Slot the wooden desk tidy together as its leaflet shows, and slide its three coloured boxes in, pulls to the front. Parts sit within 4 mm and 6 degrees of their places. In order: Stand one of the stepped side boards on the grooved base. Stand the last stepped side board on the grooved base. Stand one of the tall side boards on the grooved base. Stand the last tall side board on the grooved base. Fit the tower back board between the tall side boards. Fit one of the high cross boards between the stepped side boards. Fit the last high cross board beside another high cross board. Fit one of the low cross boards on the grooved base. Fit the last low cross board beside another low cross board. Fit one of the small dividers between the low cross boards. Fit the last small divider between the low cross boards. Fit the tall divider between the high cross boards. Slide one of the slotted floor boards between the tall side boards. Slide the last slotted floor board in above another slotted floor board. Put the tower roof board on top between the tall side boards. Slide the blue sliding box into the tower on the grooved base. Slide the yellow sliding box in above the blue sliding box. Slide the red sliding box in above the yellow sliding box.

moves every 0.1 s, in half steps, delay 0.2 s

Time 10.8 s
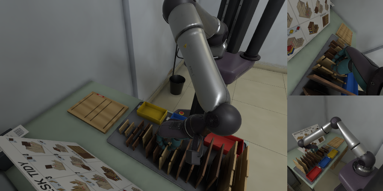C542 R516618313500600500415500553003t516539624i521557625m505556624r490540566l479539560e527522376

Rt501512496i500494498m500494497
Rt501513496i500494498
hold
Rt501513495
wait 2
R500478502e497494507
R500454502e500482512
R500418502e507464523
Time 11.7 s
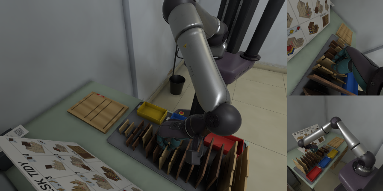C542 R516618313500600500415500553000t515541624i522556625m504556624r490540566l479539560e527522376

R501392504e514450528
R500374502e519442533
R500372502e520444531
R500388502e520454527
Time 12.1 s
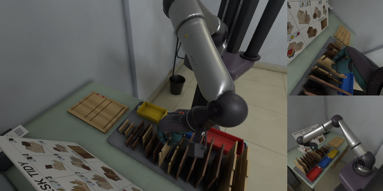C542 R516605313500600500415500553000t515541624i522556625m504556624r490540566l479539560e528514381

R501412504
R501444504
hold
hold
